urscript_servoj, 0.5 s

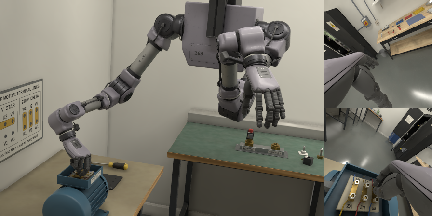R joints 8 30 77 67 -86 -90, 409 -392 216, 0 0 -100, 16 99 0, 1, tips 15 39 124, 21 56 125, 5 55 125, -11 40 63, -27 37 58. L joints 42 -13 102 -36 -110 20, 565 263 599, 0 0 -100, -80 -61 0, 96, tips 15 12 123, 26 -105 124, 5 -106 125, -16 -106 122, -40 -102 103. Torso joints 719. Base. Camera 1638 436 883, -89 -37 -26, -40 91 7
servoj([0.1406, 0.5300, 1.3451, 1.1674, -1.4999, -1.5682]) # right
rq_move(253) # right
set_thumb([0.015, 0.039, 0.124]) # right
set_index([0.021, 0.056, 0.125]) # right
set_middle([0.005, 0.055, 0.125]) # right
set_ring([-0.011, 0.040, 0.063]) # right
set_little([-0.027, 0.037, 0.058]) # right
servoj([0.7280, -0.2232, 1.7794, -0.6337, -1.9148, 0.3524]) # left
rq_move(0) # left
set_thumb([0.015, 0.012, 0.123]) # left
set_index([0.026, -0.105, 0.124]) # left
set_middle([0.005, -0.106, 0.125]) # left
set_ring([-0.016, -0.106, 0.122]) # left
set_little([-0.040, -0.102, 0.103]) # left
set_torso([0.719])
set_base([0.000, 0.000, 0.0000])

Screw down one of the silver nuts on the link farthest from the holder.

servoj([-0.1060, 0.5687, 1.6046, 1.0642, -1.0529, -0.9105]) # right
rq_move(255) # right
set_thumb([0.017, 0.058, 0.117]) # right
set_index([0.020, 0.046, 0.121]) # right
set_middle([0.005, 0.047, 0.121]) # right
set_ring([-0.011, 0.041, 0.059]) # right
set_little([-0.027, 0.038, 0.054]) # right
